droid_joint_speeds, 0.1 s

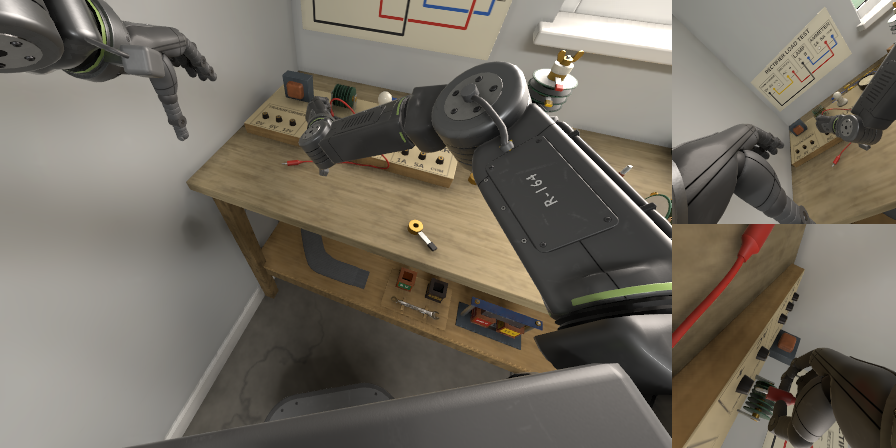R joints 96 6 -132 66 -164 57 -130, 746 -96 80, 67 -67 -31, 72 68 10, 3, tips 14 27 90, 18 46 91, 6 38 53, -9 37 47, -18 35 43. L joints 146 49 -122 125 79 -52 66, 487 120 284, 23 -8 -97, -92 29 -25, 81, tips 13 10 103, 18 -89 104, 3 -90 105, -11 -90 102, -24 -88 86. Torso joints 621. Base. Camera 126 -10 482, 58 -9 -81, -15 -99 0

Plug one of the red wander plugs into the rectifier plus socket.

[0.00, -0.06, -0.16, -0.01, -0.03, 0.02, 0.23, 1.00, 0.000, 0.000, 0.000, 0.000, 0.000, 0.000, 0.000, 0.000, 0.000, 0.000, 0.000, 0.000, 0.000, 0.000, 0.000, -0.01, 0.00, -0.01, 0.01, -0.03, 0.01, 0.03, 0.00, 0.000, 0.000, 0.000, 0.000, 0.000, 0.000, 0.000, 0.000, 0.000, 0.000, 0.000, 0.000, 0.000, 0.000, 0.000, 0.009, 0.000, 0.000, 0.00]
